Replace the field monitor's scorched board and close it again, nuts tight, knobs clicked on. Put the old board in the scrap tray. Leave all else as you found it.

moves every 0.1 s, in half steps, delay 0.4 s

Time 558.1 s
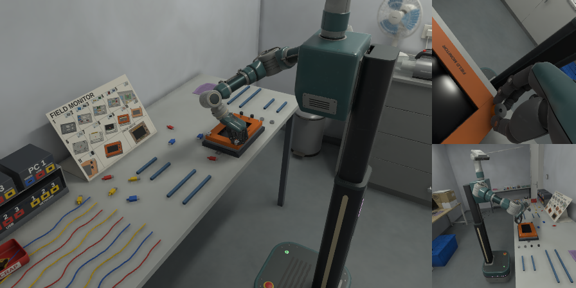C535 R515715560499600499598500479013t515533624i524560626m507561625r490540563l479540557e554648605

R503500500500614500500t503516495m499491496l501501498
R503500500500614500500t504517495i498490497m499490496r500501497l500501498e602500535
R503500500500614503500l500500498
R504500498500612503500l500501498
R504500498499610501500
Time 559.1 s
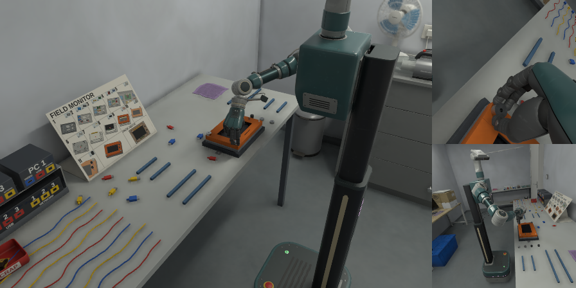C535 R515715561500600500450500414012t515533624i524560626m506561625r490541557l479542551e598653618

R501498496501610501500
R501498496501614501500
R501498496501614501500
R501498496503614500500e468576364
R500498497501614499500
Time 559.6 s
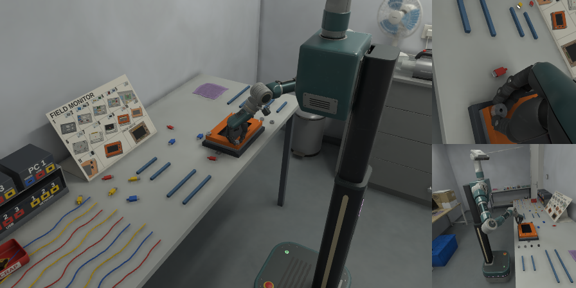C535 R516716561500600500401500490012t515533624i525559626m506560625r490543555l478542551e613673600

R500498497501616499500t503513496i498492497m500493497e434546368
R500498497501616499500t501505499i499498499m500498499
R501498496501598499500t499500500i500501500m500501500
R501498496503522500500t500499500i500502500m500502500
R501498496503440500500i500502500m500502500e538492565
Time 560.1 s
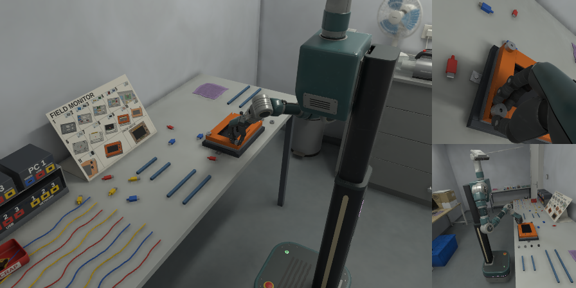C535 R516716561500600499448501586012t515532624i525559625m506560625r490543555l478542551e605691565

R504498498501396499500t501498500i500502500m500502500
R503498500500388500500t500495500i500506500m500505500r500499501l500499501
R500500497500388500500i499505500r500499502e557448632
R500500494500386500500t500498500i499503500m501502500r500498506l501498505
R500498497500386500500r500499504l501499504
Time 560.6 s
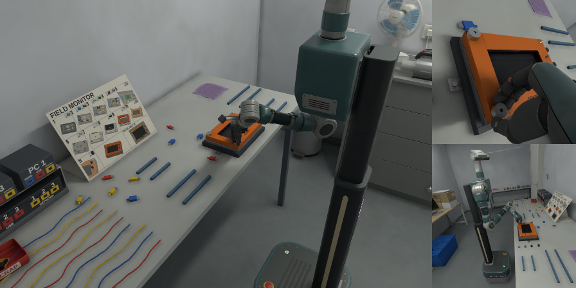C535 R516716561501600501447500585018t515530625i525563626m506563626r490543555l478542551e605691566

R501498499499388501500r500497504l501498504
R499498499497390500500r500499505l501498503
R499498499499392499500
R497498500500396500500r500501503l500500502
R499498499499400501500
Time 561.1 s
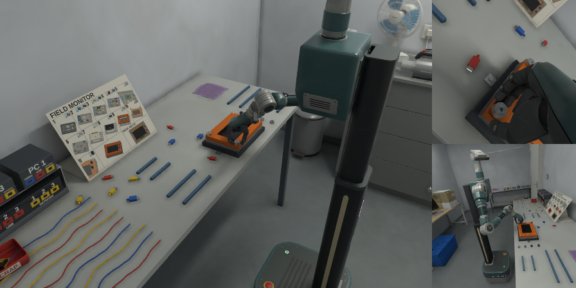C535 R516716561500600502400500499025t515527625i524567626m507567626r490541561l479539556e613673599

R497498497497398500500e422434548
R497498497499396499500l500501501
R494498500500392500500
R498500496499388499500
R498498496499386499500
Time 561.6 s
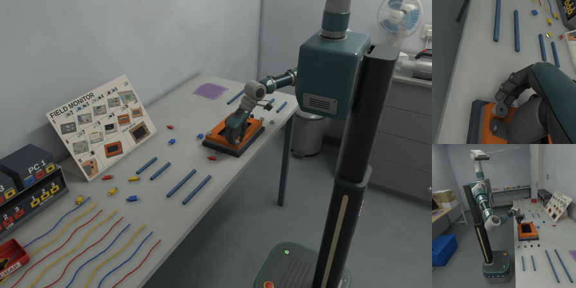C535 R516716561499600501435500424025t515527625i524567626m507567626r490540566l479538559e599655617

R500498494500386497500e394492473
R498498496501386499500
R498498496501386499500
R498498496501386499500t500506500i500494500m500494500
R498498496503386500500
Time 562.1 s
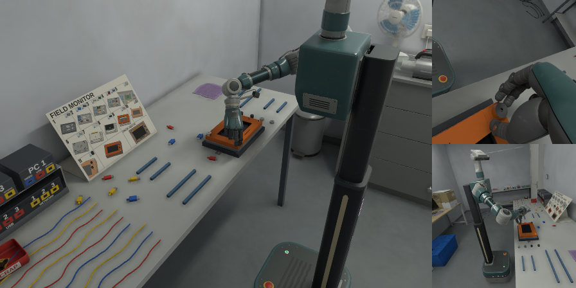C535 R515715561498600499529500404025t515527625i524567626m507567626r490540566l479539560e575652614

R500498497503410500500t500505500i500494500m500494500e441480470
R500498497503454500500t500500499i500494500m500499500
Rt500504499i499497499m500498499
Rt500511497i499495498m499495498r500500499l500500499
Rt501518495i498492497m499492497r500500497l501500497
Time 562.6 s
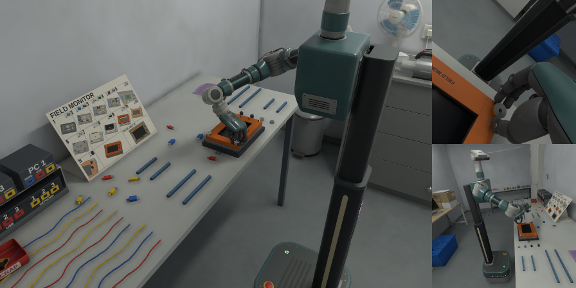C535 R515715560499600498598500479016t516530625i524562626m507561626r490540566l479539560e554648605

Rt502520494i498491497m499491496
R500498497500508500500i498490497m500491496r500500497l501501497
R501500499500546500500r500500497
R503500500500586500500l500500498
R503500500500608500500r500500497l500500498
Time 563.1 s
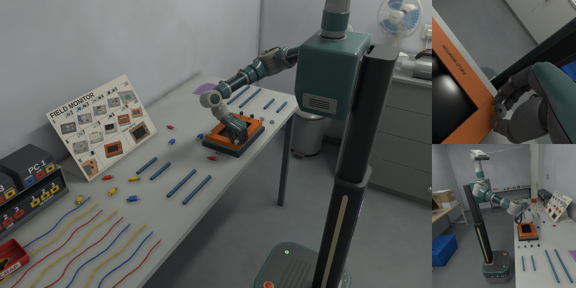C535 R515715560499600499599501485014t515532624i524561626m506560626r490540564l479539558e553648604

R503500500500612500500e583512539
R503500500500614500500r500501497l500501498
R504500498500614500500
R504500498499614501500
R504500498499614501500r499501498l500501498e600496528
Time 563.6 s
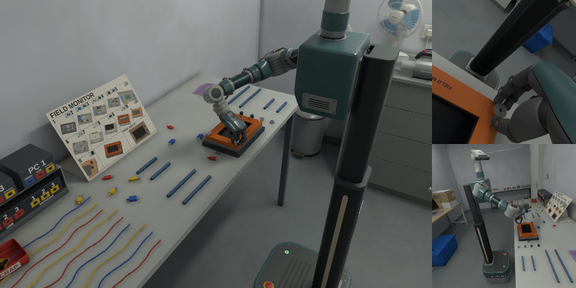C535 R515715561499600499571500430013t515532625i523561626m506560626r490540560l479540554e567651611

R504500498500612500500
R503500497500608500500e591512502
R503500494500604503500e594548473
R503500494500600503500e589566452
R503500497501602501500
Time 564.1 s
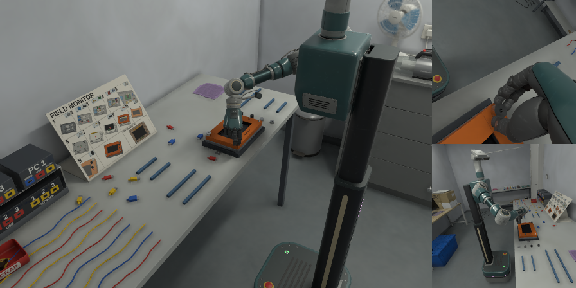C535 R515715561500600500477500403013t514532624i523560626m506561626r490542556l478541551e592652619

R501500496500606500500e554572427
R501500496501608501500
R501498496501612501500
R501498496501614501500
R501498496503614500500
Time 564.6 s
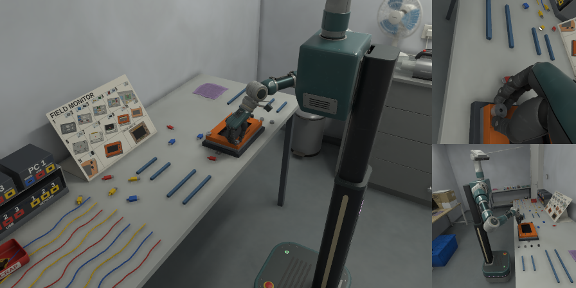C535 R515716561500600500408500461013t514532624i523560626m506561626r490542556l478542551e611667607

R500498497501614499500e458566363
R500498497501616499500t504518494m499490495r500501500
R500498497503616500500t502509497i499495498m500495498e430536372
R500498497503614500500t499500500i500501500m500500501r500499500
R501498496501564499500t499500500m500501500r500499500
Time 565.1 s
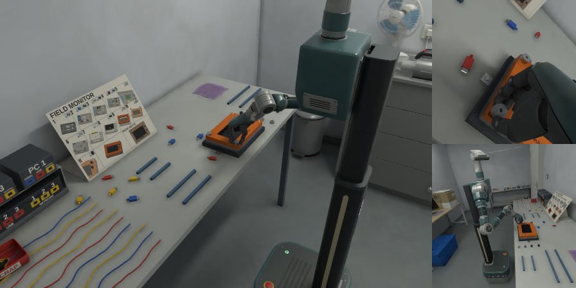C535 R516716561500600499425501566013t514532625i523560626m506561626r490542556l478542551e610688574

R501498496501478499500t500499500i500502500m500502500
R501498499501414499500t501498500i500502500m500502499e557486594
R504498498500390500500t500497500i500503500m500502500
R501498499500386500500t500496500i500505500m500504500r500499502l500499503
R500500497500386500500t500498500r500499506e550444637
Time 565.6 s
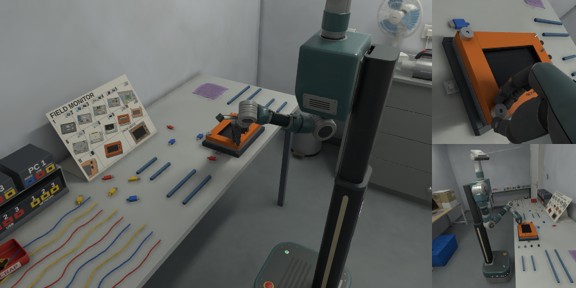C535 R515716561501600500475500597017t514530625i524562626m506563626r490541556l478542551e600693555

R500500494500386500500t501499500i500502500r500499505l501498506
R501498496499386501500l500499504
R500498497499388501500r500501504l500500503
R500498500499390501500l500500502
R499498499499394499500r500500502
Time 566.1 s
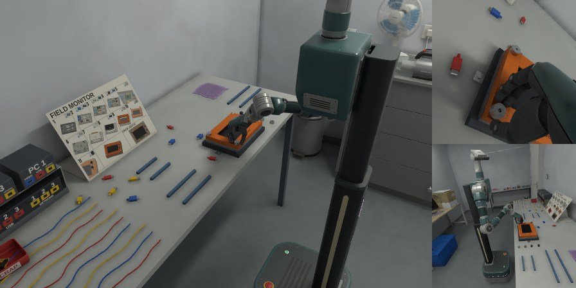C535 R516716561501600501408500539025t514526625i524567626m506567626r490540560l478540554e613681588

R499498499499398499500r500500502l501500501
R499498499497400500500l501500501
R499498499499398501500r500500501
R497498497500396500500
R497498494499392499500
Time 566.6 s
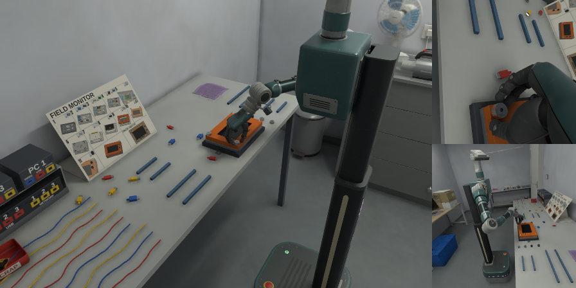C535 R515716561500600502422501437026t515526625i524567626m506567626r490541565l478539558e605660613

R497498494499388499500
R498498496500386500500
R500498494500386500500e394488473
R500498494501386499500e394476473
R498498496501384499500t500503500i500496500m500497500
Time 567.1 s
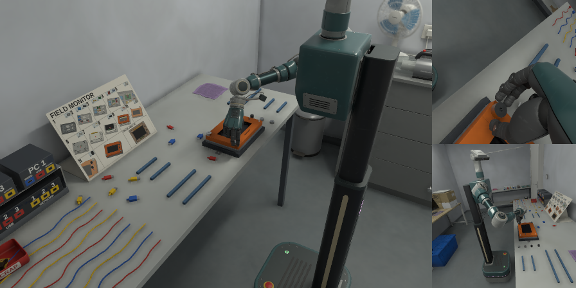C535 R515715561499600500496500400026t515526625i524567626m506567626r490541566l479539559e584656614

R498498496501384499500t500506500i500493500m500494500
R500498494501390499500t500506500i500493500e418466468
R500498497501426499500t500506499i500493499m500494499
Rt500501500i500498499m500494500e473478494
R500500500503494500500m500495500
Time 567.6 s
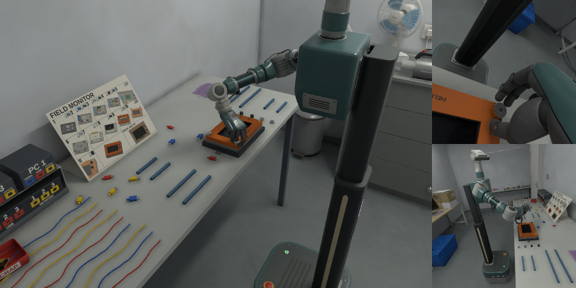C535 R515715560499600498583500445022t515528625i524565626m506566626r490541566l479539559e560652607

Rm500495500
Rt500508498i499494499m500497498
Rt501512496i499493498m500496497r500500497l500500498
R500500500500524500500t501513496i499493498m500496497
R501500501500568500500t501513496i499492498m500494497r500500497l500500497
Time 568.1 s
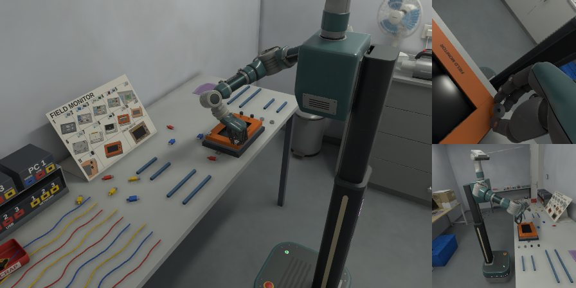C535 R515715560499600499599501485015t515530625i524563626m506558626r490541566l479539559e553647605

R503500503500600500500t502514496r500500497
R503500500500612500500t504515496i498492498m499492497l501501498
R503500500500614500500t505516495i498492497m499492496r500500497l501501498e588510541
R503500500500614500500t505517495m499491496l500501498
R504500501500614500500t506519494i499491497r500501497l500500498
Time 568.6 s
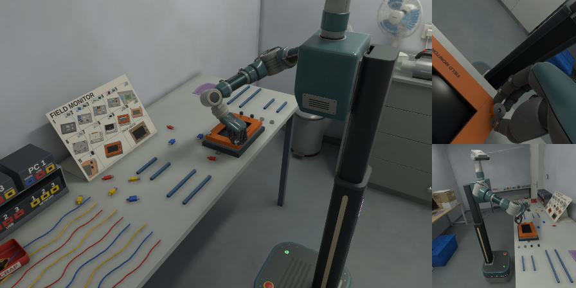C535 R515715560499600499584500446012t513532624i524561626m507559625r490541562l479540556e560649608

R506500500500614500500
R506500500500614500500i498490497m500491496r500501498l500501498e597492525
R504500498499612501500e591496514
R504500496499606501500e593528488
R505498494499602501500i498489496m500490495r499501499e593562461
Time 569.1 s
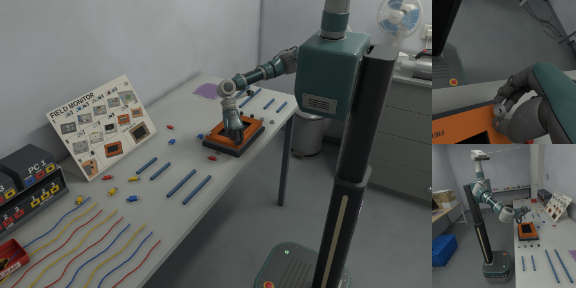C535 R515715561499600500498500400012t513533624i525561626m506558625r490541558l479540553e584651617

R505500494500602500500e580570446
R505500494500602500500e563568438
R504498493500604500500
R503498491501608501500
R503498491501612501500
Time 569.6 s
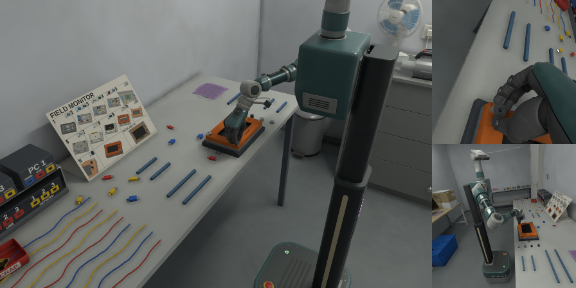C535 R515716562500600500417500445012t514533624i525561626m506559625r490542557l478542551e607660613

R501498493500614500500
R500498494500614500500t506518494r500501499l500500499e470576368
R500498494500616500500
R500498494500616500500t505515495i498491497m499492496e437548368
R500498494501616499500t502506499i499497499m499497499
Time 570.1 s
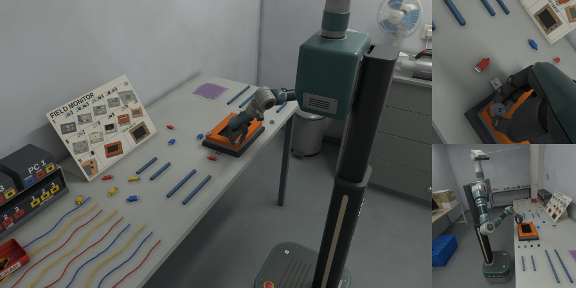C535 R516716562500600501404500528012t514533624i525561626m507559625r490542556l478542551e613682587

R500498494501604499500t501500500i500501500m500501500r500499501l500500501
R500498494501532499500t502499500i500502500e475504468
R498498496503448500500t503498500i500502500m501502500
R500498500501400501500t501498500i500502500m500501500
R501498499500388500500t501495500i500505500m500505499r500500501l501500501e567464625
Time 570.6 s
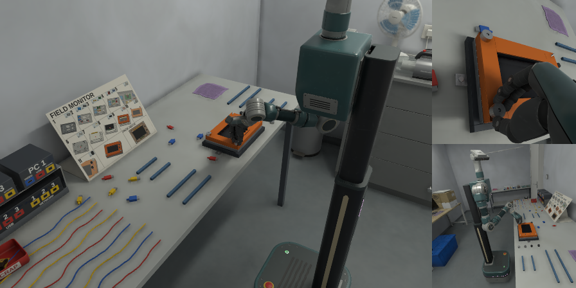C535 R516717561501600499482501598013t512532624i525561626m506559625r490543556l478542551e598693554

R501498496500386500500m500506500r500500503l501499503
R500498497500386500500t501498500i499502500m500504500r500499504l500500503
R500498497499386499500r500497504l501498505
R501498499499388499500r500498504l500499503
R501500499497390500500
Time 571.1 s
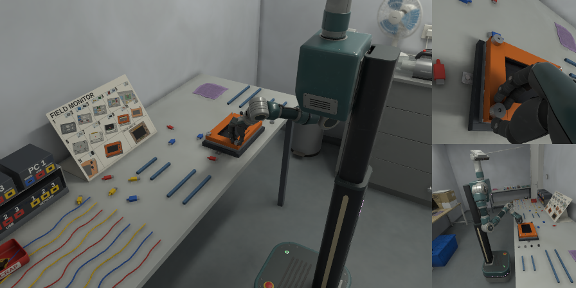C535 R516716561501600501419500559024t514526625i525567626m507566625r490542558l478541553e610686579

R500500500497392500500r500500502l500500502
R499498501499396501500r500500502
R497498500499400501500r500500502
R497498497497400500500l501500501
R497498497499398499500
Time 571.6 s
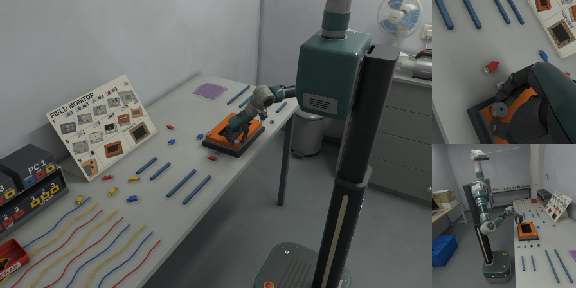C535 R516716561501600502404501471025t515526625i524567626m507566625r490540563l478540557e610665609

R497498497500396500500l501499501
R498498496500390500500
R500498494499388499500t500505500i500494500m500495500
R498498496500386497500
R498498496501402499500t500505500i500493500m500494500
